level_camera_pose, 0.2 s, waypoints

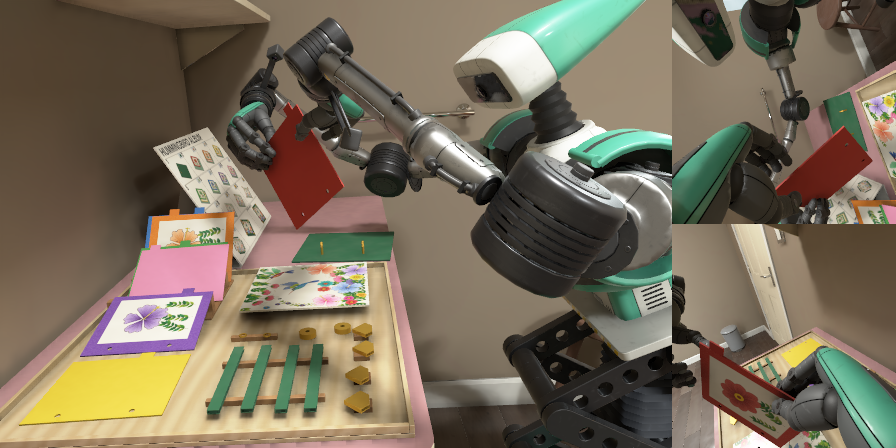R -120 127 971, 53 62 -57, -72 -3 -70, 0, tips 16 42 124, 22 53 126, 4 52 124, -12 51 121, -28 49 109. L -38 86 869, -54 49 68, -78 -1 -62, 31, tips 15 -24 124, 21 -70 126, 4 -70 125, -12 -70 121, -28 -72 109. Base. Camera 385, -2 26 97, 100 7 0
R470532493553562443428497430000t500500500i500500500m500500500r500500500l500500500 L491522467446549568422499438031t500500500i500500500m500500500r500500500l500500500 B500500500

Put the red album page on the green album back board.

R470532500556551434423502436000t505540476i496473485m501491495r500498499 L492521466446549568422499438031
